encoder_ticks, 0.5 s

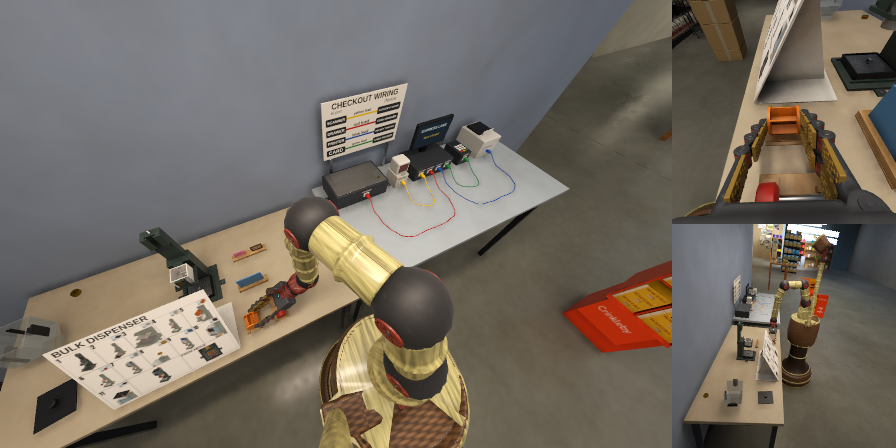R joints -27 20 64 90 104 54 6, 339 403 791, -13 81 -57, 99 16 0, 49. Torso joints 236. Base. Camera 46 174 1717, 55 -17 -81, -29 -96 0
1739,2277,2776,3076,3235,2659,2121,49,236,0,0,2048

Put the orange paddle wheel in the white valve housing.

1738,2268,2772,3084,3232,2658,2127,40,236,0,0,2048
